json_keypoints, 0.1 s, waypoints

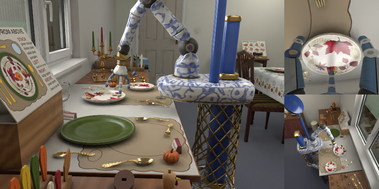R 464 -107 86, 13 -4 -99, 73 67 7, 142, tips 0 -82 147, 71 41 146, -71 41 147. Base. Camera 318 1464 457, 0 -97 -25, -100 0 2
{"arm": {"points": [448.5, -102.5, 205.1, 404.4, -161.8, 80.5, 523.5, -52.4, 91.8], "thumb": [0.0, -82.2, 146.7], "index": [71.4, 41.4, 146.4], "middle": [-71.3, 41.3, 146.5]}, "base": [0.0, 0.0, 0.000]}

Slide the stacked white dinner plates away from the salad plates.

{"arm": {"points": [445.6, -100.8, 170.2, 402.2, -161.0, 45.8, 520.2, -50.4, 56.8], "thumb": [0.0, -82.1, 146.7], "index": [71.3, 41.4, 146.4], "middle": [-70.5, 41.4, 146.2]}, "base": [0.8, -0.2, 0.000]}
